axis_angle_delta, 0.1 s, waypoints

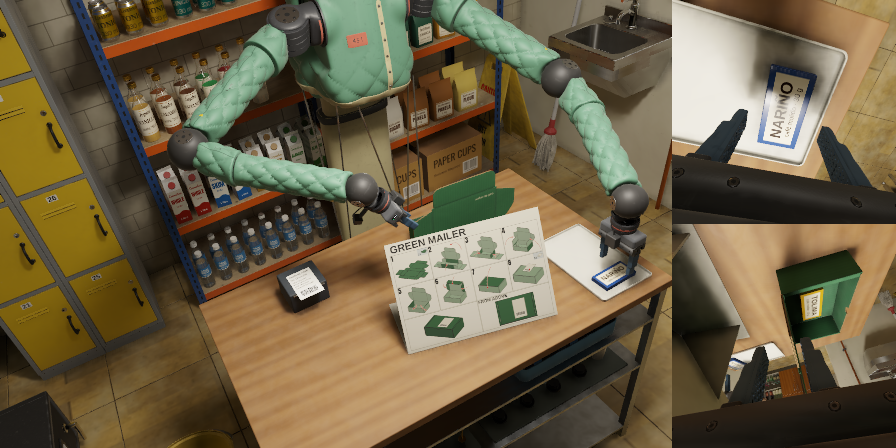R 707 -156 1015, -3 63 -78, -100 1 5, 37. L 998 322 866, 0 -1 -100, 99 12 0, 78. Base. Camera 1894 -668 2058, -76 19 -62, 35 92 -15

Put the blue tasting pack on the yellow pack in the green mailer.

right position: 0.0 0.0 0.0; rotation: 0.27 0.96 0.05 0.1
left position: 0.0 0.1 -3.2; rotation: 0.75 0.67 0.02 0.4; gripper: 7.5
base: 0.0 0.0 0.0
